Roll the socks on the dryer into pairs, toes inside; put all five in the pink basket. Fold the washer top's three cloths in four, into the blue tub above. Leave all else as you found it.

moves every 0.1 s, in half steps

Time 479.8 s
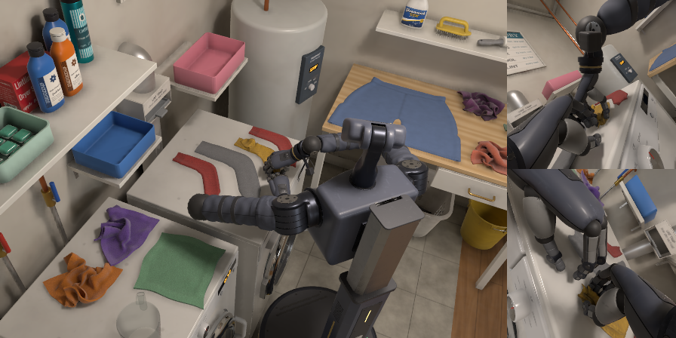C545 R542841580490596525401494484020t516534622i521567625m504570625r487569622l472570609e648798594 L545836561489574566512567427018t515470625i521437625m504436625r488436622l472434610e473804502

R500500500t500505499i500495499m500496500r500496500l500496500
R502500500498500502500t500505499i500495499m500496500r500496500l500496500
Rt500500501i500499500m500498500
R500500500500500502500t500496502i500501501r500497500l500498500
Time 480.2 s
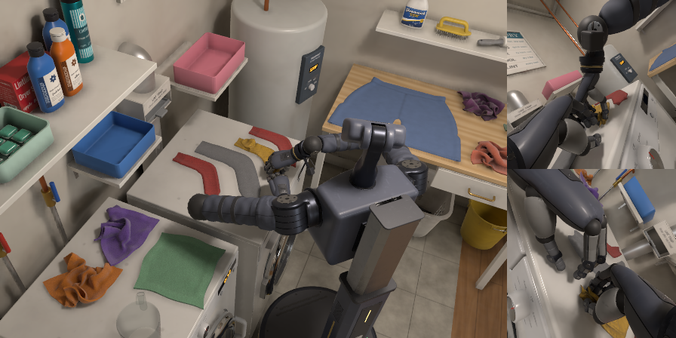C545 R543841580489596524402493484012t516537622i521563624m504566624r487564622l472566609e649798593 L545836561489574566512567427018t515470625i521437625m504436625r488436622l472434610e473804502

R500500500500500504500i500501501m500499500l500498500
R500500500500500504500t500498501r500498500l500498500
R502500500498500504500i500498500r500498500l500498500
R502502500498500504500t500501500m500498500l500498500
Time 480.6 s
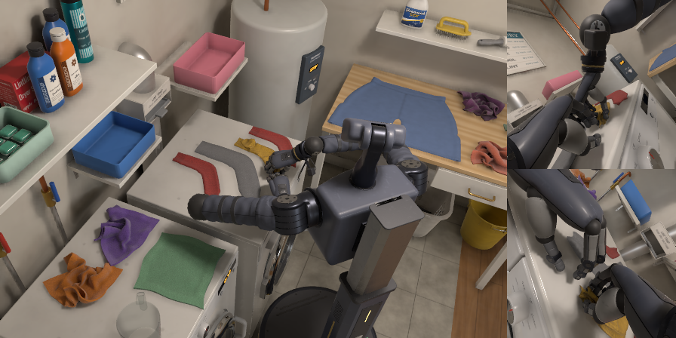C545 R543841580486596524402489484014t515536623i521563625m504566624r487562622l472564609e650799593 L545836561489574566512567427018t515470625i521437625m504436625r488436622l472434610e473804502

Ri500498500r500498500
Rt500502499m500498500
Rt501503499i500497499m500498500l500499500 L500500500
Rt501505499i500497499r500499500
hold
Ri500498500m500499500r500499500l500499500
Rt501504499i500497500m500498500r500499500
Rl500498500
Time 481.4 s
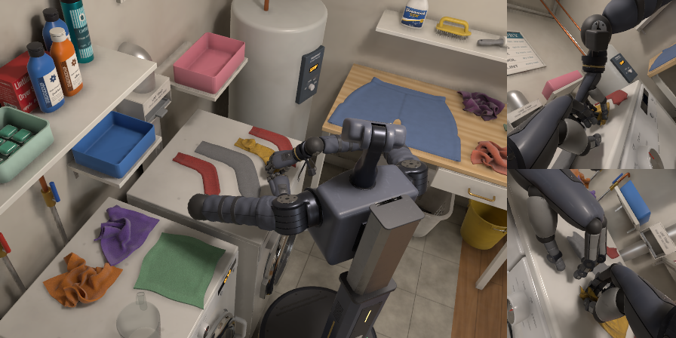C545 R543841580485596524402489484006t516540622i521560625m504562625r487559622l472561609e651800593 L545836561489574566512567427018t515470625i521437625m504436625r488436622l472434610e473804502

Rt501505499i500496499m500498500r500498500
Rm500497500
Rt501506498i500496499m500497499r500498500l501499500
Rt501507498i500495499m500497499l501498500
Rt501508497i500494498m500497499r500498500
Rl500499500
Rt501508497
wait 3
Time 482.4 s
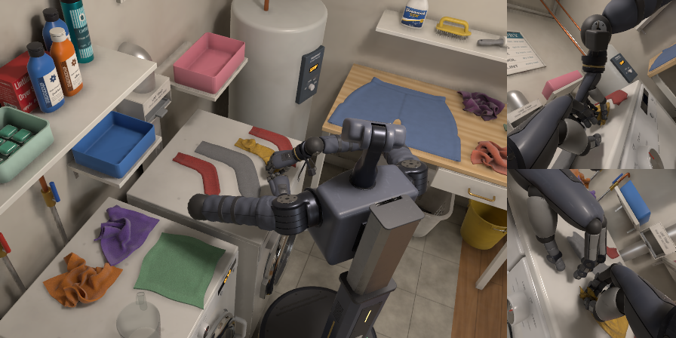C545 R543841580485596524402489484004t516540622i521559625m504560625r487556622l473558609e651800593 L545836561489574566512567427018t515470625i521437625m504436625r488436622l472434610e473804502

R500496502492498501500
R498494504484498499500 L500500502
R498492506476498496500t500506498i499495499
R498490506469496494500t500502500i500498500m500499500 L500500504
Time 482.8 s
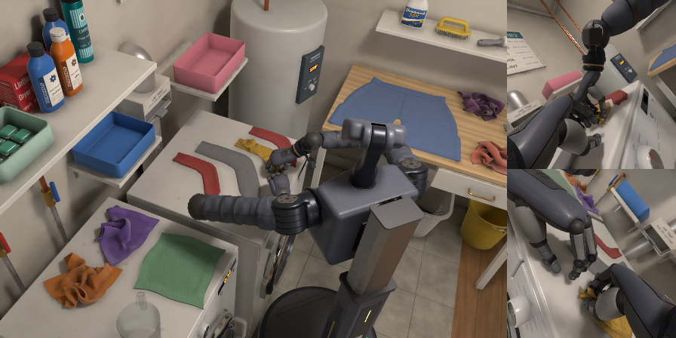C545 R543840581487599509402489484004t516540623i521559625m504560625r487556622l473558609e651798593 L545836561489574566512567427018t515470625i521437625m504436625r488436622l472434610e474804502

R497486508466496497500t500501500 L500502504
R497486508466496497500r500499500l500499500 L500502504m500501500r500501500l500501500
R499488508466496495500i500497499 L500500506
R499490508466496495500 L501500508
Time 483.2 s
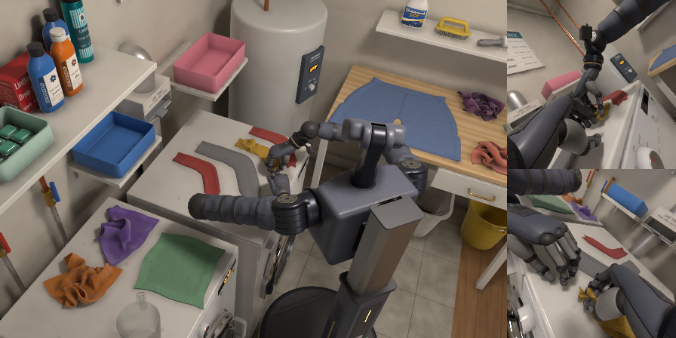C545 R542837582491598483402488484005t516539623i521559625m504560625r487555622l473557609e649797594 L545836562489574566512567427017t515470625i521437625m504437625r488437622l472434610e474804502

R499492508468496496500 L499502510498500498500t500499500
R499494508468496496500 L499502514i500501500
R499494510468496496500 L499500516498500500500
R497494510468496496500 L499502518m500501500r500501500l500501500
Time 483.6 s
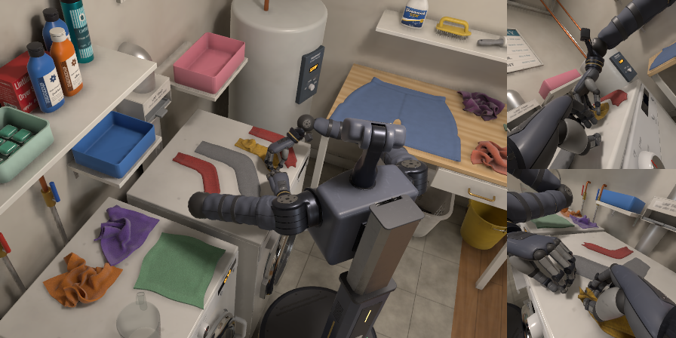C545 R542835583494591459402487484005t516539623i521559625m504560625r487555622l473557609e645800593 L545837565489575565512566426016t515469625i521438625m504437625r488437622l472434610e474803503

R497494512468496496500 L497502518498500500500
R499496512470496496500 L497502516t500499500
R499496510472496496500 L497502516498500500500e501490510
R499496508476496496500 L499502514i500501500l500501500
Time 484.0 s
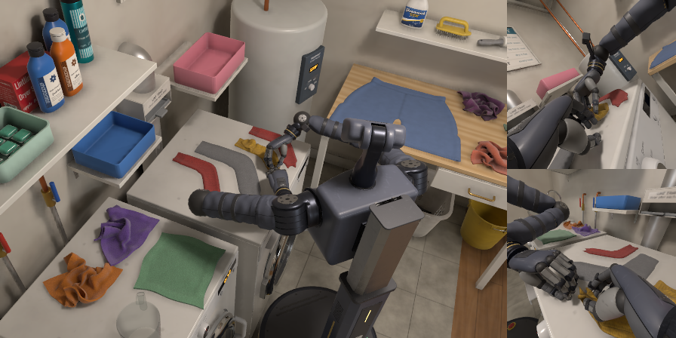C545 R541833584499579439402486484005t516539623i521559625m504560625r487555622l473557609e639803591 L544837569489576564512565425015t515468625i521438625m504438625r488438622l472435610e474802505

R499498508482498497500 L499500510
R500500506486498499500 L498500506
L500500504498500500500
R500498500
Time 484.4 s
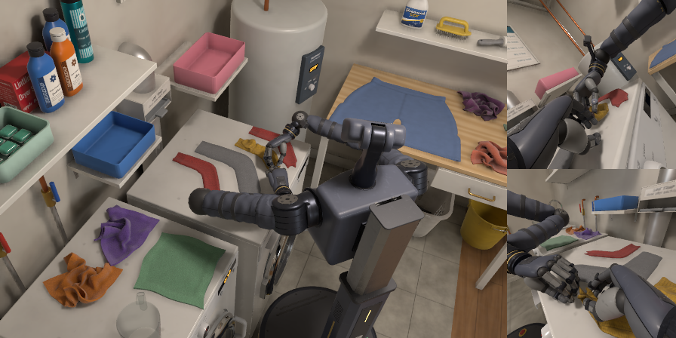C545 R541833585500573432402486484005t516539623i521559625m504560625r487555622l473557609e636804590 L544837571489577563512564424014t515468625i521439625m504438625r488438622l472436610e474801506

hold
hold
hold
hold
hold
R500500500
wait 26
R500500500
R500500502496500498500 L500500502502500500500
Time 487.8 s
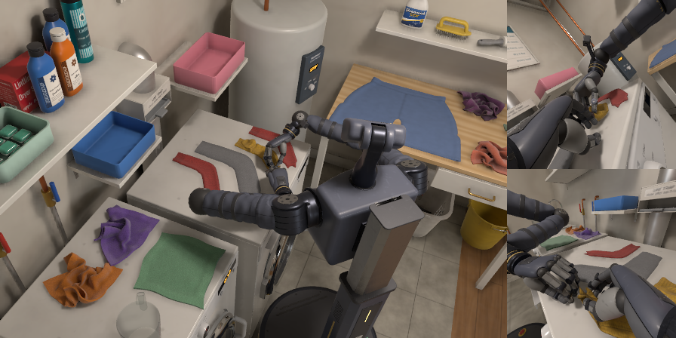C545 R541833585500573432402486484005t516539623i521559625m504560625r487555622l473557609e636804590 L544837571489577563512564424014t515468625i521439625m504438625r488438622l472436610e474801506

R498500504490498499500 L498500506
R499500508486498497500 L499502510502500500500
R497500510486498497500 L497502512504500500500
R497500510484498497500 L499502514506500500500
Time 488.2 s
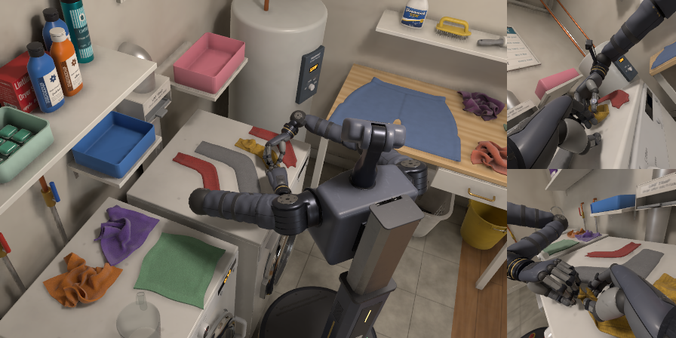C545 R541833587503566425402486484005t516539623i521559625m504560625r487555622l473557609e631805590 L544838573489575565512566426014t515468625i521439625m504438625r488438622l472436610e474802506

R499500510482496497500 L499502516504500502500
R499500510482496497500 L499504516504500502500
R499500510484498497500 L499502514504500500500
R498500506488498497500 L497502512504500500500
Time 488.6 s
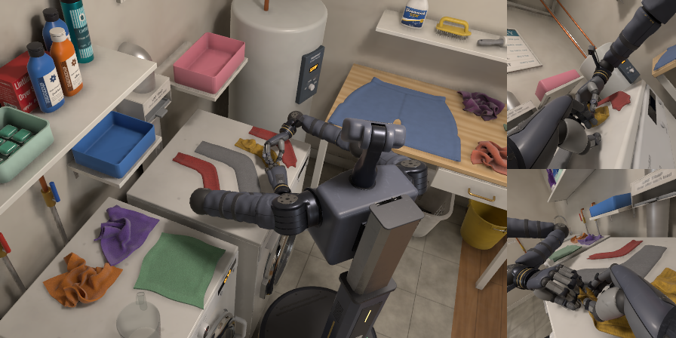C545 R541832589506555417402486484005t516539623i521559625m504560625r487555622l473557609e624805588 L543838577489573568512568428014t515468625i521439625m504438625r488438622l472436610e475802507

R498498504492498499500 L499502512504500502500e500496506
R500498502496500500500 L499502510504500502500e503496508
R500500500498500500500 L499502508
hold
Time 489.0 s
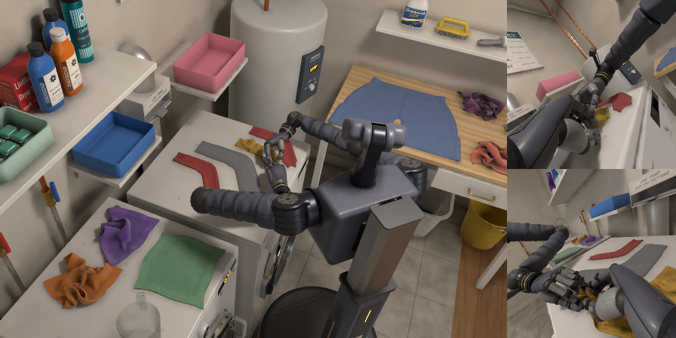C545 R541832589506552415402486484005t516539623i521559625m504560625r487555622l473557609e622804587 L543839579488571569511570430013t515467624i521439625m504438625r488438622l472436610e475802508

R500500500
hold
Lt499501500
hold
L500500502t499502500
L500500504502500500500
L498500504
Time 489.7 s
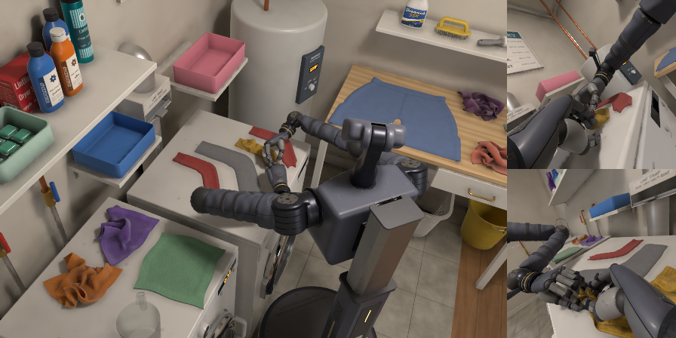C545 R541832589506552415402486484005t516539623i521559625m504560625r487555622l473557609e622804587 L543839579488571570511571430013t515468624i521439625m504439625r488438622l472436610e475802508

L498500504502500500500i500499500
L498500506504500500500
hold
R500498500t500501500i500499500r500501500l500501500
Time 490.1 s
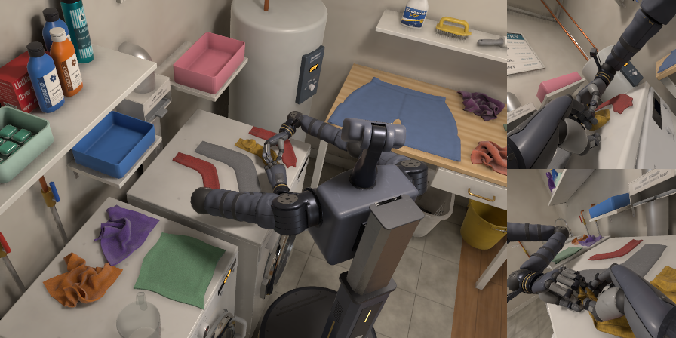C545 R541832589506552415402486484005t516539623i521559625m504560625r487555622l473557609e621804587 L543839580489569571511572432013t514468624i521438625m504440625r488438622l472436610e476802508

Rt499495501i500503500m500502500r500506500l500506500 Lt500502501m499497501
Rt499491501i500505500m500504500r500509500l500507500
R500498500l500507500 L500500502t501502501m500497501
Rt500492500i500508500m500506500r500508500l500508500 Lm500497501
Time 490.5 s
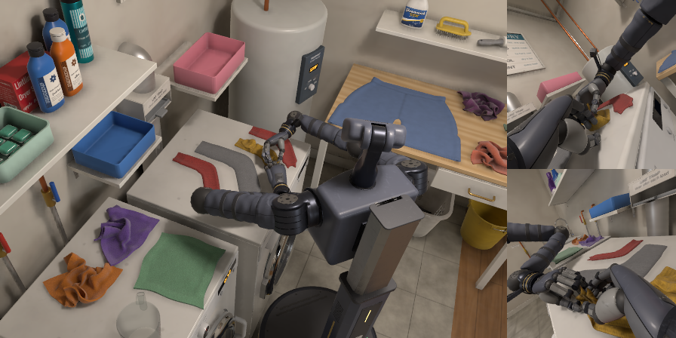C545 R541832589506552415402486484017t515531624i521563625m504563625r487563622l472564609e621804587 L543838580489569571512572432015t515468625i521438625m504438625r488438622l472436610e476802508

R500498502t500496500i500505500m500504500r500504500l500505500 Lt501502500
R500498502t500494500i500506500m500506500r500506500l500506500 Lm500501500
R500496502l500504500
R500496502502500500500t500494500i500504500m500505500r500506500l500506500
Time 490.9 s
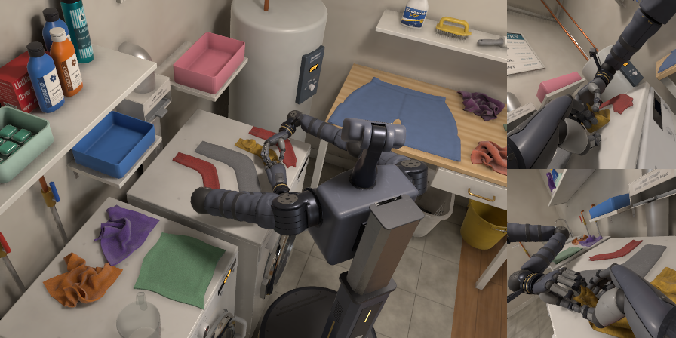C545 R541831590506552415402486484029t515525624i521570625m504569625r487569622l472571609e621803587 L543839580489569571512572432015t515468624i521438625m504438626r488438622l472436610e476802508

R500496502
R500496502t500495500i500505500m500505500r500505500l500505500
R498496504502502502500
R498492506504502502500
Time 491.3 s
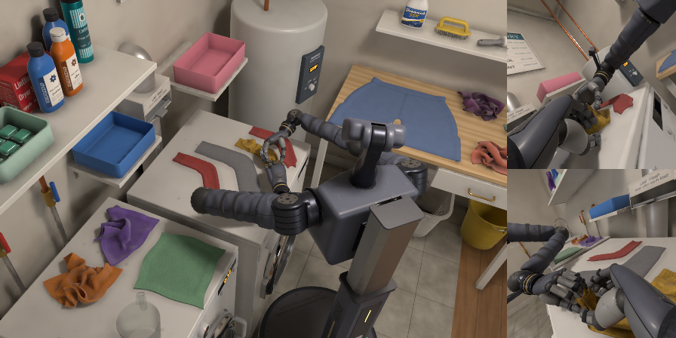C545 R540830590506554416402486484040t515520624i521575625m504574625r487575622l472577609e621803588 L543839580489569571512572432015t515468624i521438625m504438626r488438622l472436610e476802508

R499488510504500502500
R497484516506500504500
R497482520508502505500e499478510
R500480522511502507500
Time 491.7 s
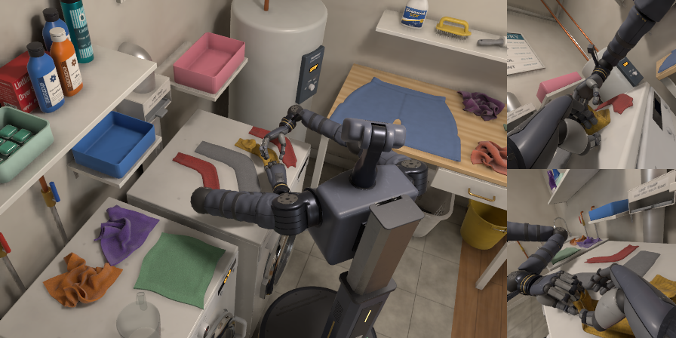C545 R540827594504558418403484484041t515519624i521576625m504575625r487576622l472577609e621799589 L543839580489569571512572432015t515468624i521438625m504438626r488438622l472436610e476802508

R502480524511502507500 Lt500502501
R502482524511502507500
R506486522513502509500
R512490521513504509500
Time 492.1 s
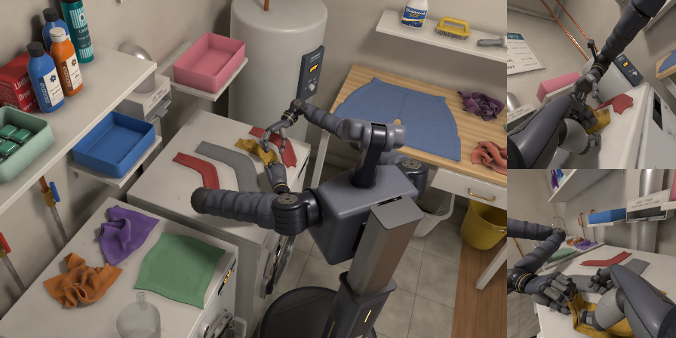C545 R540824599499565424403479484041t515519624i521576625m504575625r487576622l472577609e622796590 L543838580489569571512572432015t515468625i521438625m504438626r488438622l472436610e476802508

R517492519515504511500
R521494516515506513500
R525494516517508515500
R529496518517510517500
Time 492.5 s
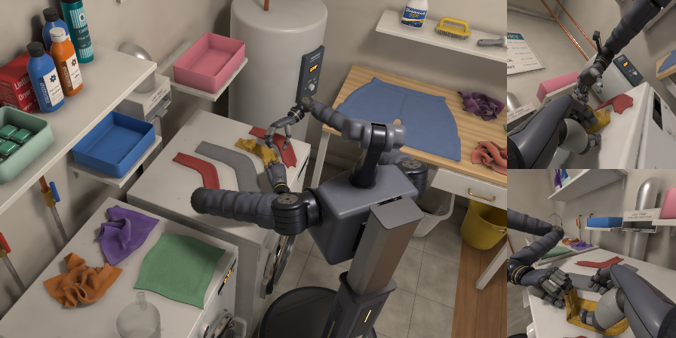C545 R544822604488573433405472486041t515519624i521576625m504575625r487576622l472577609e633798592 L543839580489569571512572432014t515468625i521438625m504438626r488438622l472436610e475802508

R531496518519510517500
R531496516519512517500 Lt499502500
R531496516519512519500
R531496516519514519500e566512495
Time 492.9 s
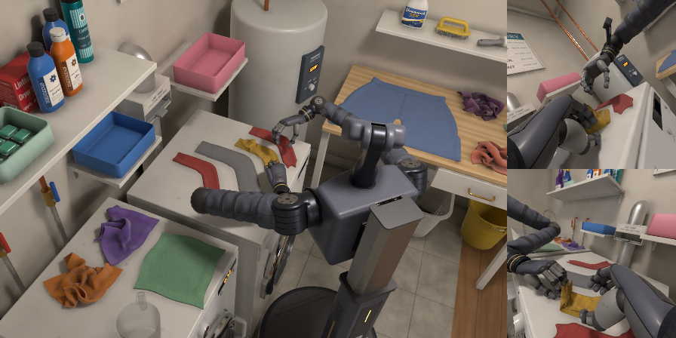C545 R551822608473580446409461489041t515519624i521576625m504575625r487576622l472577609e647802592 L543839580489569571511572431015t515468624i521438625m504438626r488438622l472436610e475802508

R527496516517514517500
R523498516517514517500
R519500519515514517500
R515504519515514515500
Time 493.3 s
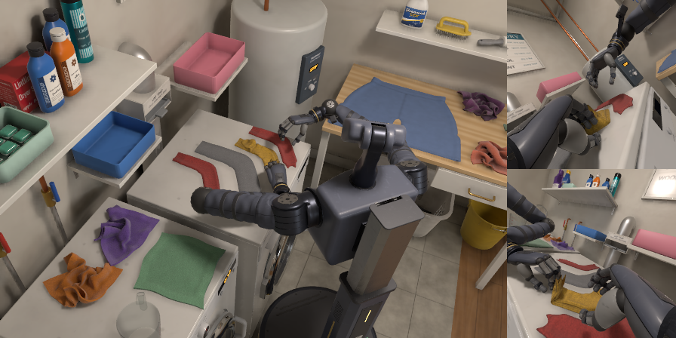C545 R555821613457581461413450493042t515519624i521576625m504575625r487576622l472577609e659805590 L543839580489569571512572432015t515468624i521438625m504438626r488438622l472436610e475802508

R511506519515514515500
R512508521515516515500 Lt500503500
R512512521515518515500
R512516523513518515500
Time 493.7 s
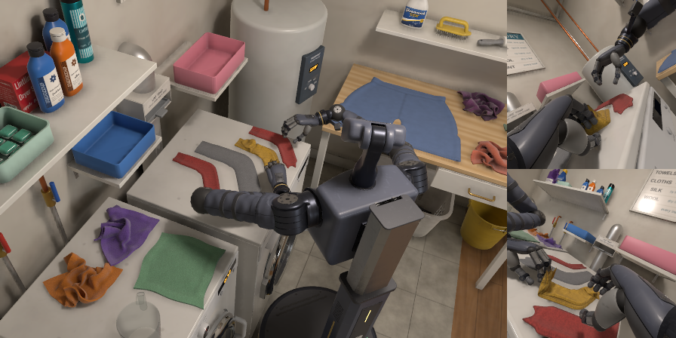C545 R558823618443579477419441497042t515519624i521576625m504575625r487576622l472577609e666810586 L543839580489569571512572432015t515468624i521438625m504438626r488438622l472436610e475802508

R510518521513518515500
R507518520513518515500
R507518520513518513500 Lt500502501
R507518518511516511500
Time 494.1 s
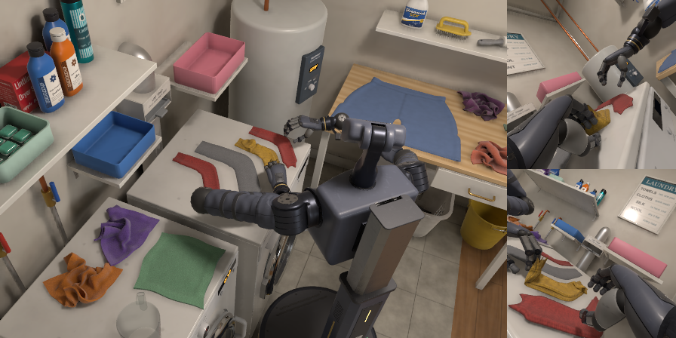C545 R559827623433574493426433501042t515519624i521576625m504575625r487576622l472577609e671816581 L543839580489569571512572432015t515469624i521438625m504438626r488438622l472436610e475802508

R507516514509514509500
R503512510507512508500e509512487
R503508508506508506500 Lt500502501
hold
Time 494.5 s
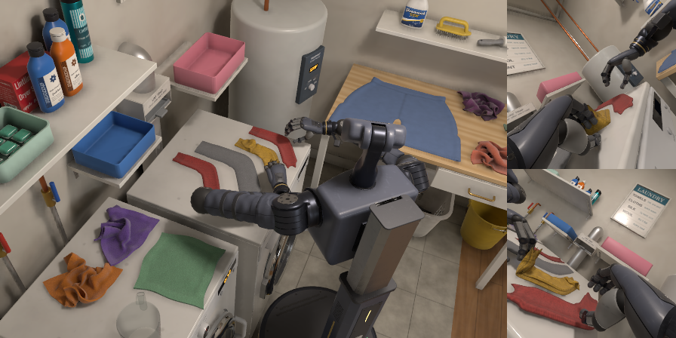C545 R560829626428570504430428504042t515519624i521576625m504575625r487576622l472577609e673819577 L543838580489569571512572432015t515468624i521438625m504438626r488438622l472436610e475802508

R500502502
hold
hold
L500498502
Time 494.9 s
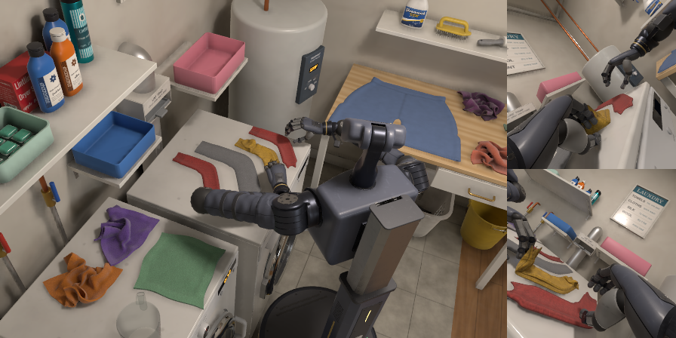C545 R560830626428570504431428504042t515519624i521576625m504575625r487576622l472577609e672820577 L543838580489570571512572431015t515468625i521438625m504438626r488438622l472436610e476802508

L500494502l501499500
L500490500
L500486500502500502500t500500499
L500486500t500499499
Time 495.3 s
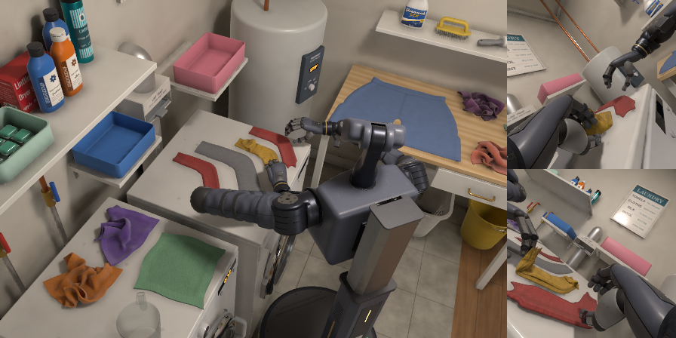C545 R560830626428570504431428504042t515519624i521576625m504575625r487576622l472577609e672820577 L543836580488569572511573432016t515470625i521438625m504438626r488438622l473435610e475802508

L502488500
L500490500
L500492502t500502500i500497500m500497500r500497500l500497500
L500496504
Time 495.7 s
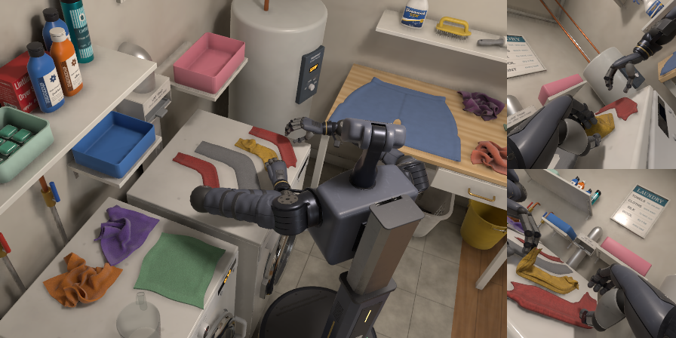C545 R560830627428570504431428504042t515519624i521576625m504575625r487576622l472577609e672820577 L543834581488569572511573432018t515470624i521437625m504437626r488436622l473434610e475801508

L500498506t500504500i500496500m500496500r500496500l500496500
L499500510i500497500m500497500r500497500l500497500
L497500514t500504500i500497500m500497500r500497500l500497500e501492508
L497500514t500504500i500496500m500496500r500496500l500497500
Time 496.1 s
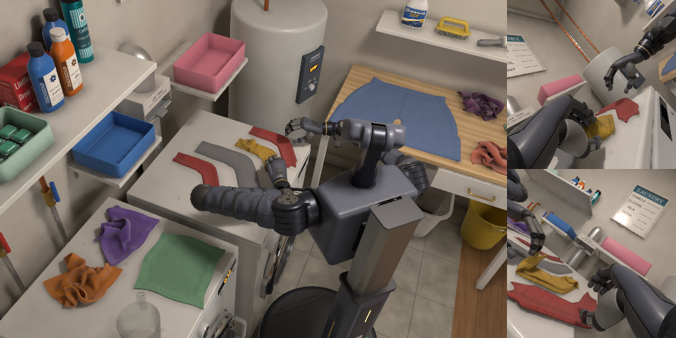C545 R560830626428570504431428504042t515519624i521576625m504575625r487576622l472577609e672820577 L543834583488569572511573432026t515474624i521433625m504433626r488432622l473430610e475800509

L497502512498500500500l500497500
L499502512494500498500t500503500i500497500m500497500r500497500l500497500
L499502512490500497500t500503500i500497500m500497500r500497500l500496500
L499504512488500497500
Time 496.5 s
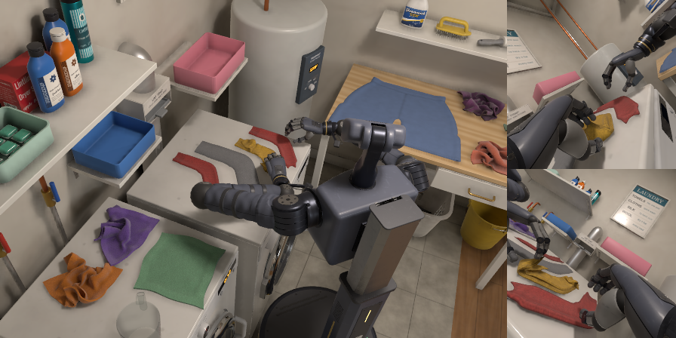C545 R560830626428570504431428504042t515519624i521576625m504575625r487576622l472577609e672820577 L542835586489573568512568428034t515477624i521429625m504429626r488428622l473426610e475799510

L497504512486500499500t500503500i500497500m500497499r500497500l500497500
L499504510486500499500
L501504508488500497500
Lm500499500
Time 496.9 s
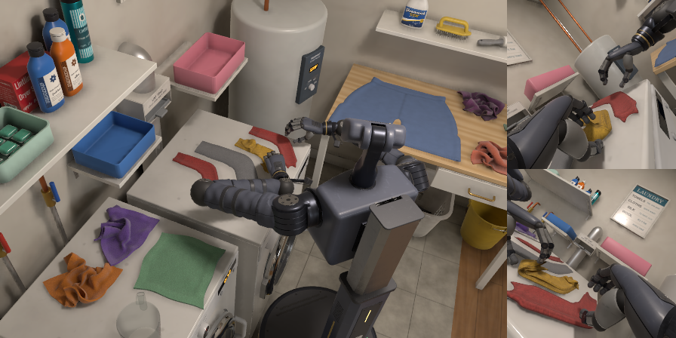C545 R560830627428570504431428504042t515519624i521576625m504575625r487576622l472577609e672820577 L542836588490579560513561422038t515480624i521426625m504426625r488426622l473424610e475796512

hold
hold
L498500500496500500500
L496502502492500499500t500501500i500499500r500499500l500499500e498486504
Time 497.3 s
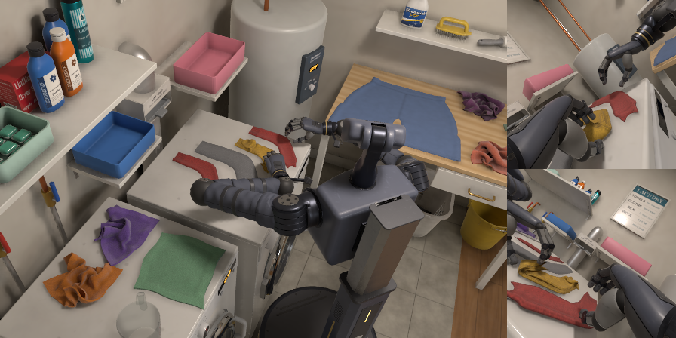C545 R560830626428570504431428504042t515519624i521576625m504575625r487576622l472577609e672820577 L542836588491580559513559421039t515480624i521426625m504426625r488426622l473424610e475796512

L494502504488500499500e496480504
L494504506486500499500m500499500
L496504506486500497500
L496502506484500497500i500501500m500500501
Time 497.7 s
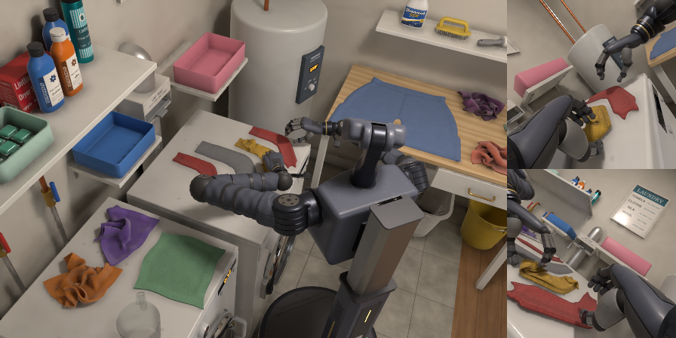C545 R560830626428570504431428504042t515519624i521576625m504575625r487576622l472577609e672819577 L541837589492586550514550415040t515480624i521425625m504425625r487425622l473423610e475792513

L496502506484500497500t501500500r500501500
L498504506482500497500m501500500r500503500l500502500
L500504506480500497500m500501500r500501500l500501500
L501504508482500497500i500501500r500502500l500502500e503478514
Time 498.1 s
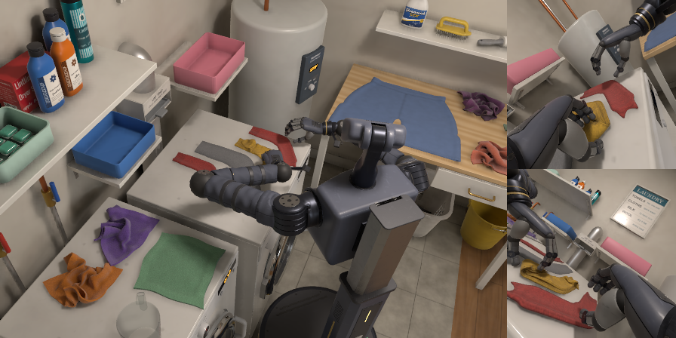C545 R560830626428570504431428504042t515519624i521576625m504575625r487576622l472577609e672819577 L541838590494593537515537408038t515480624i521426625m504426625r488427622l473424610e475789514

L498504506484500497500t500496500i500503500m500502500r500505500l500506500
L498504504488500499500t501491499i500505499m500503499
L500502502494500498500t500500501i500500499m500501500r500498500l500499499
Li500498500r500496500
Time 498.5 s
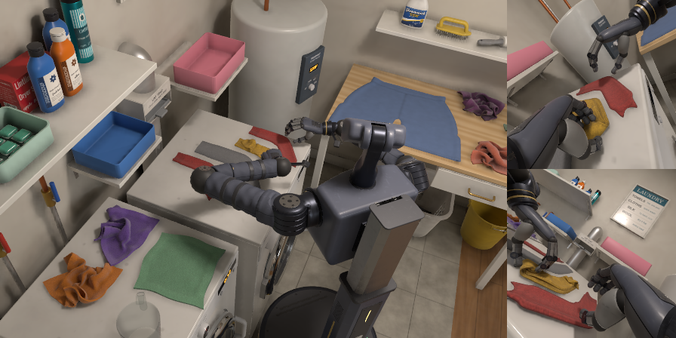C545 R560830627428570504431428504042t515519624i521576625m504575625r487576622l472577609e672820577 L541839590495595529515530406032t515475624i521429625m504428625r487429622l473428609e475786516

Ll500496500
Lt500504500
hold
Lt499500500i500502500m500502500r500502500l500502500
L500502502504500502500
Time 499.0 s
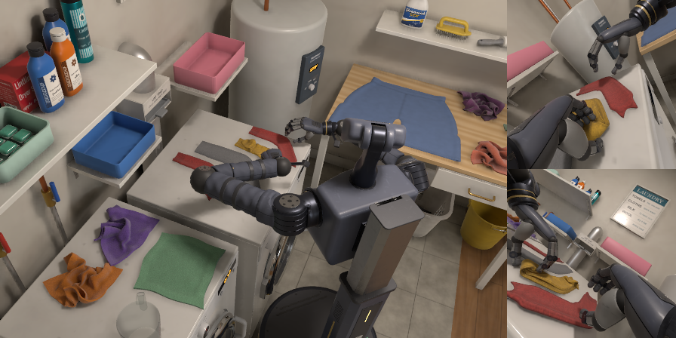C545 R560830627428570504431428504042t515519624i521576625m504575625r487576622l472577609e672820577 L541839590495595530515530406034t515478624i521428625m504428626r488428622l472426609e475786516

L498502502506500502500t499500500m500501500r500505500l500505500
L498504502508500501500t500495499i500502500m500502499r500506500l500506500
L498504504508500501500t501490498i500504499m500503499
L498504506506500502500t501486497i500507499m500504499
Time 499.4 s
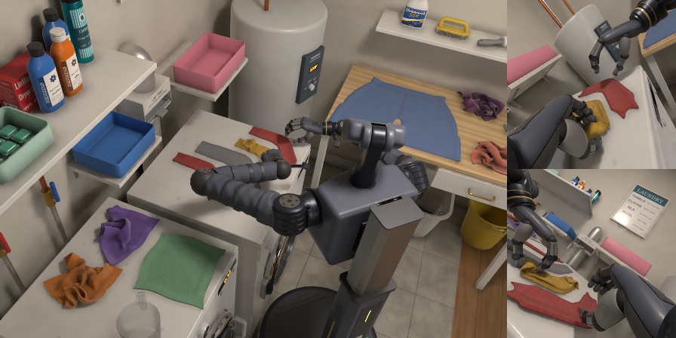C545 R560830626428570504431428504042t515519624i521576625m504575625r487576622l472577609e672820577 L540839591494594535515535408024t515471623i521432625m504431625r488434622l472432609e475787516

L498502506t501488498r500502500
L500498504t501492498i500505499m500503499r500502500l500502500
L500496506t501495499i500504499m500504499r500503500l500503500
L500496506496500498500r500503500l500504500
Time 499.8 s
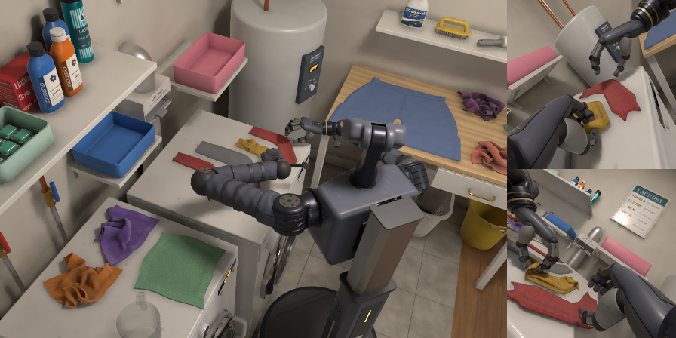C545 R560830626428570504431428504042t515519624i521576625m504575625r487576622l472577609e672820577 L540839592494593535515536408009t516461621i521438624m504436624r488436622l472434609e475788516

L498496506490500499500t500497500i500502500m500503500
L498496506486500497500i500502500r500502500l500502500
L498494506480500495500t500497499i500503500m500502500r500502500l500502500e503472512
L499494508472500496500t500497499i500504500m500503500r500503500l500502500
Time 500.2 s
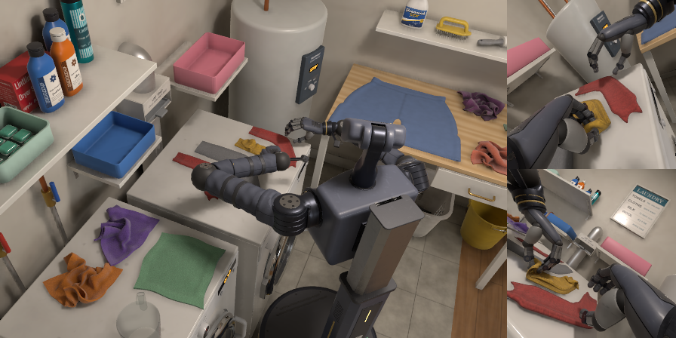C545 R560830626428570504431428504042t515519624i521576625m504575625r487576622l472577609e672820577 L540838593497597522516523404006t516459621i521439624m504438624r488439622l472437609e476784518

L499494508470500496500t500496499l500502500
L500492506476500496500m500503500r500502500l500502500
L500494504484500497500t500495499i500504499r500502500l500502500
L500498500492500499500m500503500l500502500
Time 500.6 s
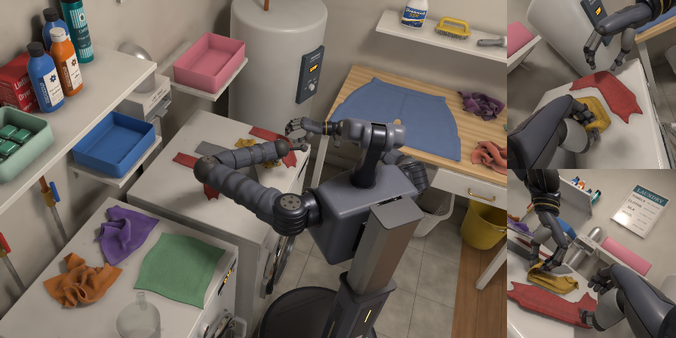C545 R560830627428570504431428504042t515519624i521576625m504575625r487576622l472577609e672820577 L540837594499600506516506401004t516459622i521440624m504440624r488442622l472440609e477779521

Lt500497499i500503499r500502500
Lt500499500i500502500m500502500l500502500
Lt500501501i500501500m500501500r500502500
Lt499502501
Ll501501500
Lt499501500r500501500
L500500502t500498500m500501500
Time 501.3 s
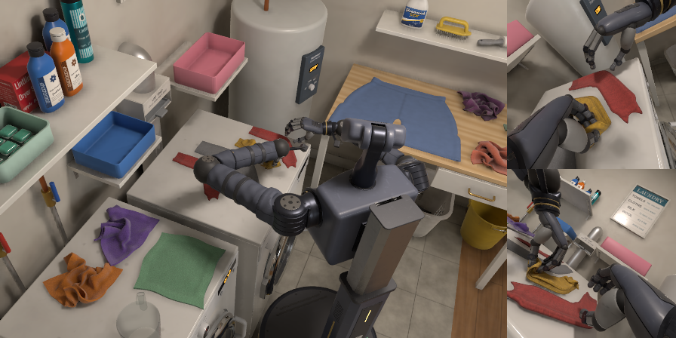C545 R560830627428570504431428504042t515519624i521576625m504575625r487576622l472577609e672820577 L540837594499600506516506401006t515463623i521441625m504441625r488445622l473443609e478778521

L500498504496500500500t500494498i499503499m500502499
L498498504492500499500t501492498i499504499
L498496506488500499500m500503499l500501500
L498494506484500497500i500504499e509478513
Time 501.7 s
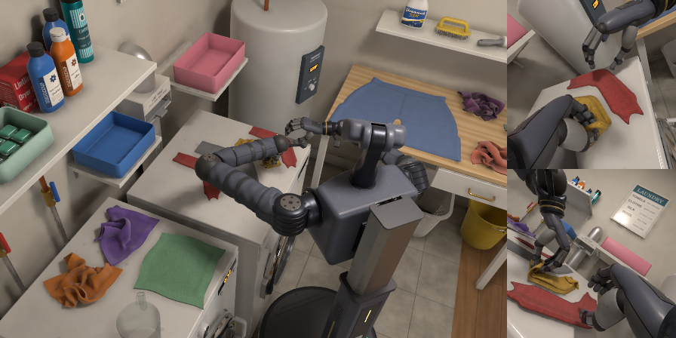C545 R560830626428570504431428504042t515519624i521576625m504575625r487576622l472577609e672820577 L540837595500600498516498401003t516460623i520441625m504442625r488445622l473443609e478777523

L498490506478500496500r500501500
L498490506474500496500t501493498i500505499l500501500
L499490508470500496500
L499492508467500494500r500501500
